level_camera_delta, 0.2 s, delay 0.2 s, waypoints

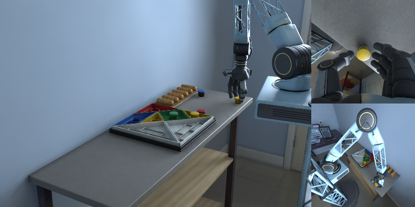R 466 761 2162, 1 100 -1, -18 1 98, 52, tips 0 -39 176, 30 37 178, 0 37 178, -30 37 178. Camera 805, 0 35 94, 100 0 0

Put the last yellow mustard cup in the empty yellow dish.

R500502500500501501493t500505500i500495500m500494500r500494500
